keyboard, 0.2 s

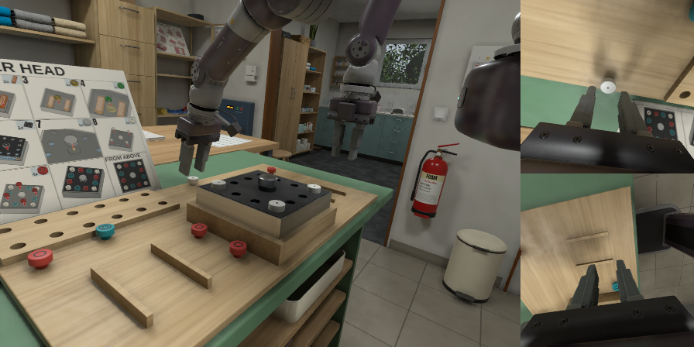R 211 133 682, -1 100 0, 80 1 -61, 31. L -147 204 692, -17 98 14, -60 1 -80, 37. Base. Camera 262, 3 28 96, 100 -9 0

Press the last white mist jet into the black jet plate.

L> f13
